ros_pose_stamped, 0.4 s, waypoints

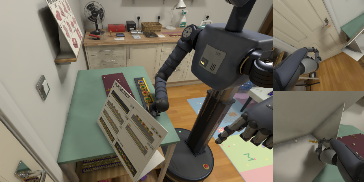R 536 -12 34, 38 16 -91, 68 -72 15, 0, tips 33 78 94, 29 110 121, 5 41 64, -9 37 59, -22 37 54. L 397 385 414, 0 0 -100, -100 0 0, 0, tips 33 -78 94, 28 -110 122, 5 -40 64, -10 -38 59, -22 -37 55. Base. Camera 729 474 718, -31 -72 -62, -93 37 3
right_pose: {position: {x: 0.5357, y: -0.0121, z: 0.0342}, orientation: {x: -0.903, y: -0.373, z: -0.212, w: 0.004}}
right_gripper: {position: 0.0000}
right_thumb: {thumb_x: 0.0326, thumb_y: 0.0781, thumb_z: 0.0944}
right_index: {index_x: 0.0290, index_y: 0.1101, index_z: 0.1209}
right_middle: {middle_x: 0.0051, middle_y: 0.0406, middle_z: 0.0636}
right_ring: {ring_x: -0.0094, ring_y: 0.0372, ring_z: 0.0586}
right_little: {little_x: -0.0217, little_y: 0.0374, little_z: 0.0543}
left_pose: {position: {x: 0.3974, y: 0.3846, z: 0.4135}, orientation: {x: -0.707, y: 0.708, z: 0.000, w: 0.002}}
left_gripper: {position: 0.0000}
left_thumb: {thumb_x: 0.0327, thumb_y: -0.0783, thumb_z: 0.0945}
left_index: {index_x: 0.0284, index_y: -0.1097, index_z: 0.1215}
left_middle: {middle_x: 0.0054, middle_y: -0.0400, middle_z: 0.0643}
left_ring: {ring_x: -0.0098, ring_y: -0.0379, ring_z: 0.0585}
left_little: {little_x: -0.0222, little_y: -0.0372, little_z: 0.0546}
base: {forward: 0.0000, left: 0.0000, turn_left: 0.000}

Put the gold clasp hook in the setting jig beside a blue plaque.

right_pose: {position: {x: 0.5758, y: -0.0217, z: 0.0201}, orientation: {x: -0.903, y: -0.374, z: -0.212, w: 0.004}}
right_thumb: {thumb_x: 0.0326, thumb_y: 0.0785, thumb_z: 0.0946}
right_index: {index_x: 0.0291, index_y: 0.1101, index_z: 0.1208}
right_middle: {middle_x: 0.0051, middle_y: 0.0405, middle_z: 0.0643}
right_ring: {ring_x: -0.0094, ring_y: 0.0373, ring_z: 0.0585}
right_little: {little_x: -0.0215, little_y: 0.0375, little_z: 0.0549}
left_thumb: {thumb_x: 0.0331, thumb_y: -0.0778, thumb_z: 0.0945}
left_index: {index_x: 0.0283, index_y: -0.1089, index_z: 0.1216}
left_middle: {middle_x: 0.0057, middle_y: -0.0400, middle_z: 0.0646}
left_ring: {ring_x: -0.0099, ring_y: -0.0380, ring_z: 0.0585}
left_little: {little_x: -0.0217, little_y: -0.0373, little_z: 0.0554}
base: {forward: -0.0001, left: 0.0000, turn_left: 0.000}
